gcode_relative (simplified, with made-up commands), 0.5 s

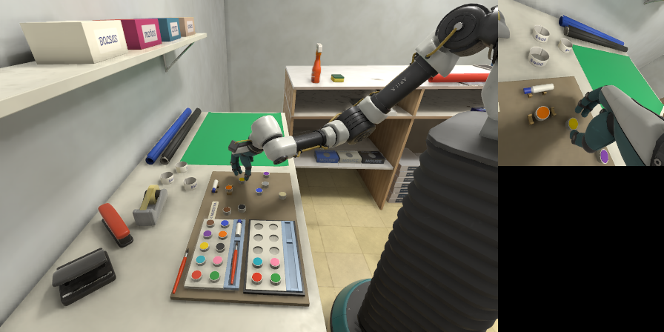R 409 -558 897, 0 0 -100, 0 -100 0, 31, tips 14 24 124, 24 70 125, 6 70 125, -10 40 66, -21 40 59. Base. Camera 820 43 1374, -50 -69 -52, -80 60 -1

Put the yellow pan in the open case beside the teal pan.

G91 G1 X0.7 Y0.6 Z-12.9 A0.0 B0.0 C0.0 S22.5
M100 (thumb) 1.0 4.1 0.0
M100 (index) 0.0 -4.0 0.0
M100 (middle) 0.0 -4.3 0.0
